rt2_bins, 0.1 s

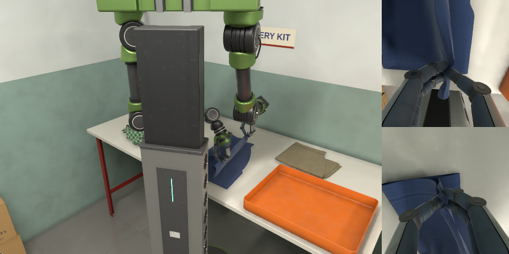R 568 -239 872, 0 1 -100, -46 -89 -1, 0, tips 0 -8 145, 12 3 147, -12 4 147. L 187 -142 912, 0 1 -100, -46 -89 -1, 0, tips 0 7 145, 12 -4 147, -12 -5 147. Base. Camera -1075 -331 1704, 87 24 -43, 25 -97 -2

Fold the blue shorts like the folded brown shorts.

0 127 127 125 128 128 128 255 128 128 128 128 128 128 128 128 128 126 123 121 128 128 131 255 128 128 128 128 128 128 128 128 128 128 128 128
